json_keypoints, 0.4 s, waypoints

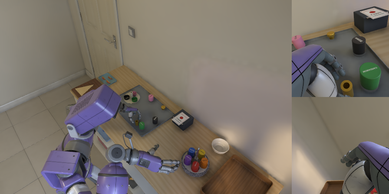R 469 -122 516, 60 63 -49, 74 -67 4, 96, tips 15 -12 123, 21 106 124, 4 106 125, -13 107 122. L 242 443 52, 27 -27 -92, -70 -72 1, 40, tips 15 -19 125, 24 -74 126, 6 -74 125, -10 -40 66. Base. Camera 444 -614 1324, -8 72 -69, 100 10 -2
{"right": {"points": [396.8, -197.8, 575.0, 426.1, -82.8, 514.3, 511.8, -160.9, 518.6], "thumb": [15.0, -12.0, 123.1], "index": [21.1, 105.7, 124.2], "middle": [4.0, 106.3, 125.3], "ring": [-12.5, 106.7, 121.6]}, "left": {"points": [209.3, 475.4, 163.2, 221.0, 421.4, 52.5, 262.8, 464.1, 52.2], "thumb": [14.9, -18.9, 124.9], "index": [23.7, -73.5, 125.6], "middle": [6.4, -73.8, 125.5], "ring": [-9.8, -40.3, 66.0]}, "base": [0.0, 0.0, 0.000]}

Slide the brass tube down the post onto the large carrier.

{"left": {"points": [213.9, 470.2, 145.3, 231.4, 422.3, 34.6, 261.4, 453.0, 34.4], "thumb": [15.0, -27.9, 124.9], "index": [23.7, -63.5, 125.6], "middle": [6.4, -65.6, 125.5], "ring": [-9.8, -40.3, 66.1]}}
